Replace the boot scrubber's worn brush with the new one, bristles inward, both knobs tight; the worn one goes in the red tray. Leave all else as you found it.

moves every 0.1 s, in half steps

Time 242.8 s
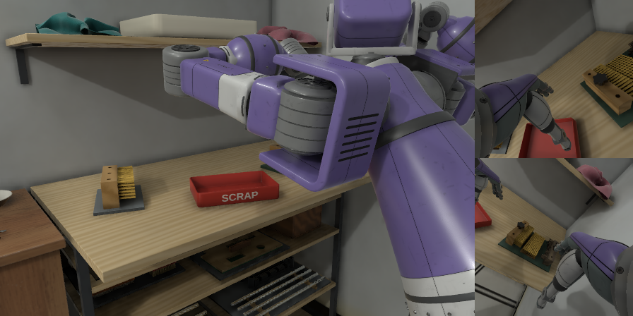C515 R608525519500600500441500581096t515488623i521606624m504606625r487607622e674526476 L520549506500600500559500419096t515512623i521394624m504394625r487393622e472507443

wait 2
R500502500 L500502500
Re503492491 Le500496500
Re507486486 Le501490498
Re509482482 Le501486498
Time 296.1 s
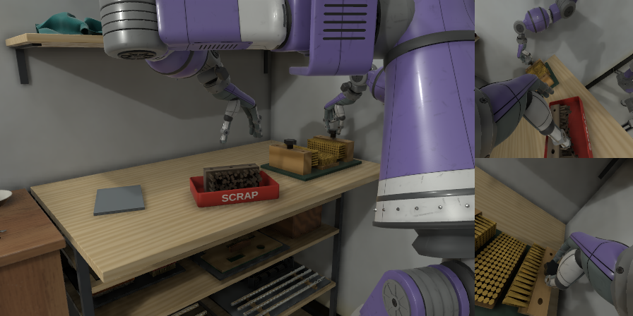C515 R585563571501600500455500589018t515525624i515569626m507545563r490543556e640530492 L501548477500600500420500440096t515509624i521397625m504397625r488397621e460489395

R500502500500582500500
R500502500502586501500
R500502500502588501500
R500502500500586500500
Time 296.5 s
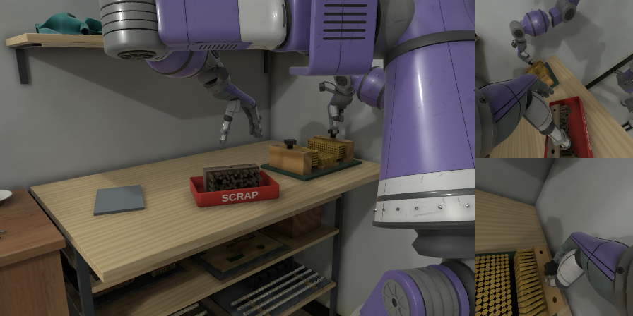C515 R585563571500600500506500600018t515524624i514569626m507545563r490543556e630532491 L501548477500600500420500440096t515509624i521397625m504397625r488397621e460489395

R500502500501580498500
R500502500501570498500
R500502500501540498500
hold
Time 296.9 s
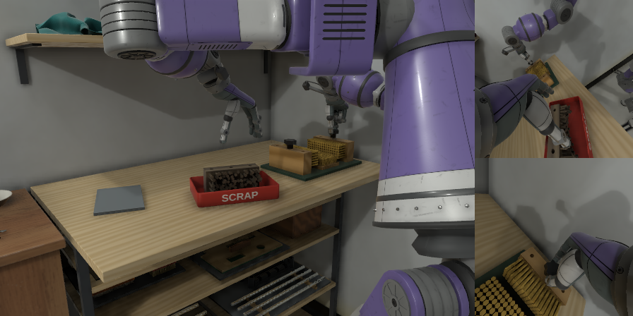C515 R585563571500600500557500582018t514525624i514569626m507545563r490543556e618528492 L501548477500600500420500440096t515509624i521397625m504397625r488397621e460489395

R501500498500502500500
hold
R500502500
hold
hold
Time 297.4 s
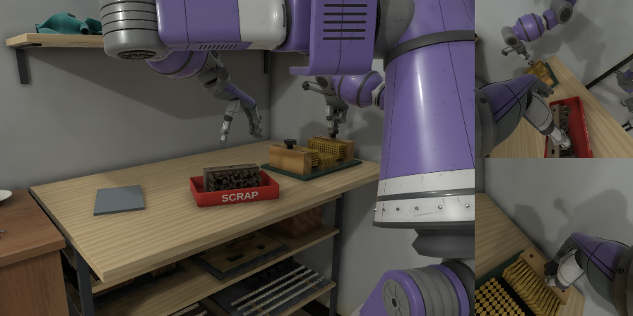C515 R585563571500600500558500582018t515525624i514569626m507545563r490543556e618528492 L501548477500600500420500440096t515509624i521397625m504397625r488397621e460489395

R502498501500498500500t502514496i503484496
R503496499500496500500t501505499i501494499
R499496497500494500500t500499500i500501500
R496496494500494500500t499499500i499501500
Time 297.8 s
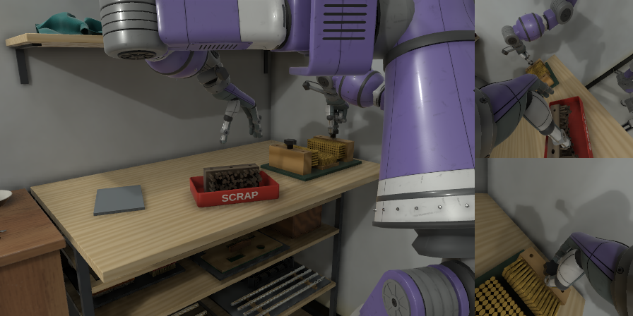C515 R585563571500600500556500583020t516524624i515571626m507545563r490543556e619529492 L501548477500600500420500440096t515509624i521397625m504397625r488397621e460489395

R493498489500492500500t499498500i500501500
R494498483500492500500t499497500i500501500e515508495
R503500469500494500500t500494500i501503499m500499502r500499501e525520490 Le501508498
R510500455500494500500t500490500i501506499m500499505r500499505e534532483
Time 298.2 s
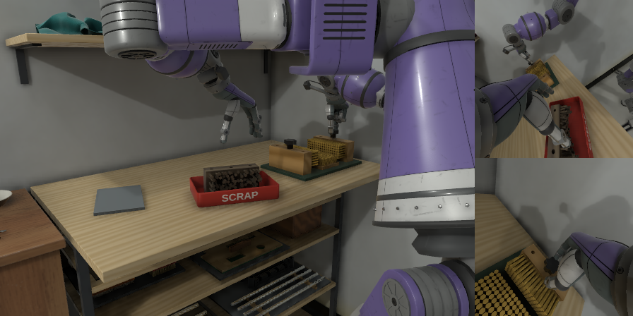C515 R585562568500600500551500586028t515521624i514581626m507545563r490543556e622531491 L501548477500600500420500440096t515509624i521397625m504397625r488397621e460489395

R498502446500494500500m500500506r500497507e525534479
R479500447500494500500i501498499m500500506r500498507
R456500456498494499500i501494499m500500506r500499505
R440500472498492499500i502490500m500499505r500500503
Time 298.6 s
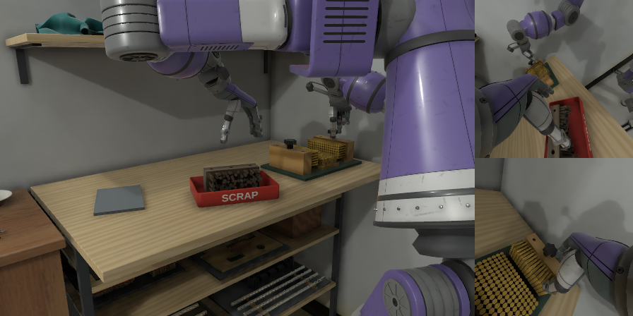C515 R584563559500600500549499587039t515513624i513588625m507545570r490540563e624537487 L502548477500600500420500440096t515509624i521397625m504397625r488397621e460490395

R438500513500492500500i503492500r500500502
R459502553500492500500e464456527
R499498559499492502500i500500501e499456532
R537498545499494502500i499502501e530476522
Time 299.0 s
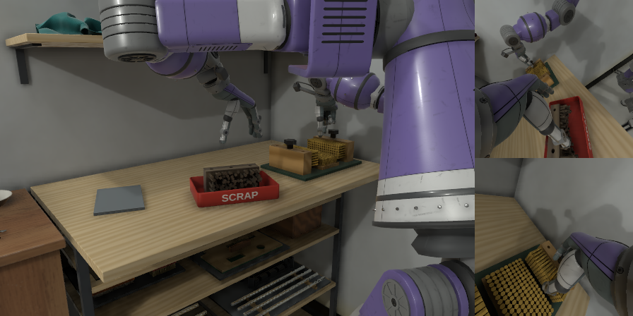C515 R574563563501600500544500590035t515512624i516579624m507544574r490540566e618530491 L501548477500600500420500439096t515509624i521397625m504397625r488397621e460490395

R553500524500494500500
R553500507502494501500
R554502486500496500500i497503500
R545502465500496500500
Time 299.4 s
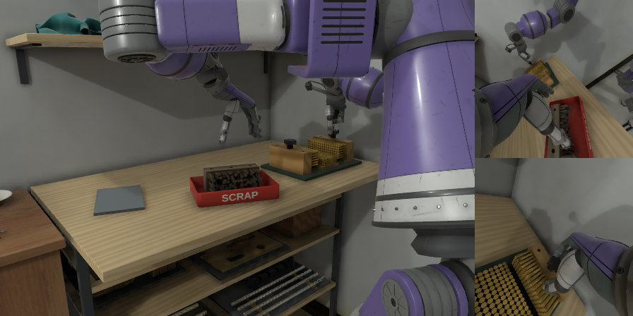C515 R584563567500600500539500592039t515512624i516587626m507544574r490540566e627531491 L501548477500600500420500440096t515509624i521397625m504397625r488397621e460490395

R515502452500496500500i498494500
R487500448498496499500i499492500
R460500451498494499500i500491500
R447500465500492500500i502490500
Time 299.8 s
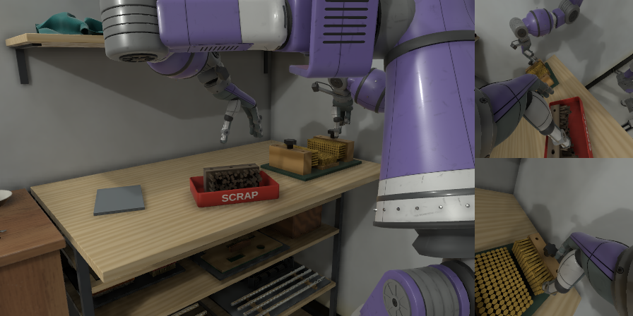C515 R584563557500600500536500593037t515512624i513583625m507544574r490540566e631536488 L501548477500600500420500440096t515509624i521397625m504397625r488397621e460490395

R442500506500492500500
R456502545498494499500i501500500
R491500559500494500500i501503500
R529500549500494500500
